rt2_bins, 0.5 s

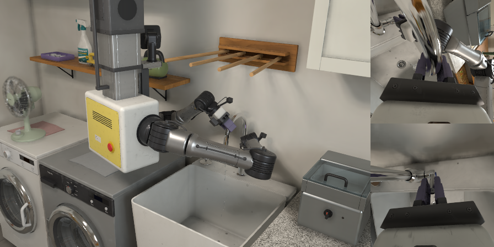R 585 -252 976, 55 25 -79, 30 -95 -9, 13. L 442 -218 1167, 38 -65 -66, -43 -76 50, 25. Base. Camera -752 -1268 1766, 62 71 -35, 76 -65 2

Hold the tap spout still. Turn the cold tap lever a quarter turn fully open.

0 104 122 92 139 118 128 254 128 128 128 128 128 128 254 128 128 128
